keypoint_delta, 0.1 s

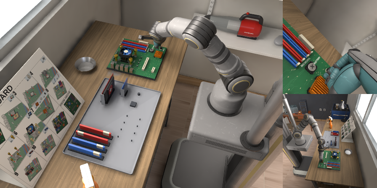R 111 875 1063, -1 100 1, 30 -1 95, 0, tips 17 37 68, 14 45 106, 5 37 62. Base. Camera 926, 2 76 65, 100 -3 0

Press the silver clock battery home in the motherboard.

R474510524501500497501501497t500500500i501495499m500500500 B500500500
